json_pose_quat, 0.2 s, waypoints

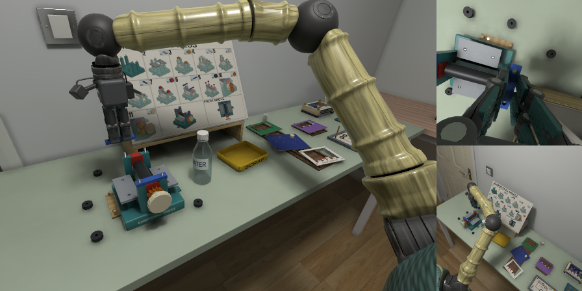R 797 -221 183, 0 0 -100, 78 -63 0, 15. Base. Camera 395 201 458, 25 -83 -49, -95 -31 5
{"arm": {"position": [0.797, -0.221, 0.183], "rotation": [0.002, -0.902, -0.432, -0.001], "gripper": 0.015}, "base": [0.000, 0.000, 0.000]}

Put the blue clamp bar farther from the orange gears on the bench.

{"arm": {"position": [0.847, -0.194, 0.178], "rotation": [0.000, -0.902, -0.432, -0.001], "gripper": 0.008}, "base": [0.000, 0.000, -0.001]}
